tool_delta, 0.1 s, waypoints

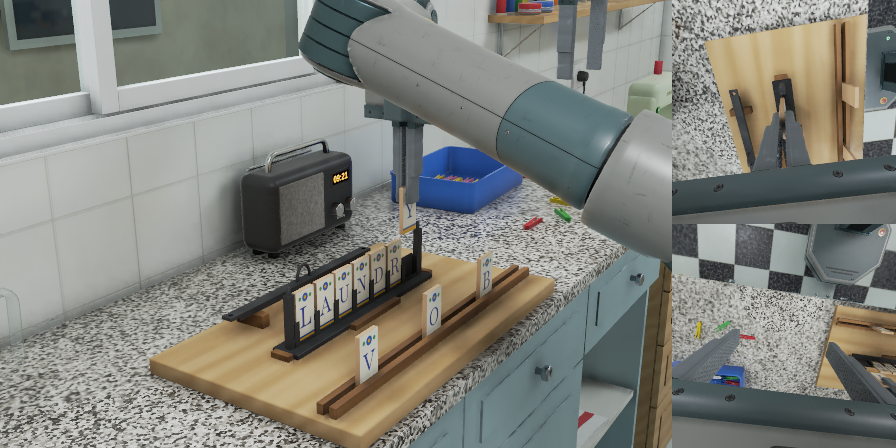R 410 193 1451, 0 100 0, -58 0 -82, 128. L 104 360 1267, 0 100 0, 81 0 -58, 6. Base. Camera 531, -1 30 95, 100 2 0

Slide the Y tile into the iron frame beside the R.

R500501500500500500500 L499500542500499500494 B500501500
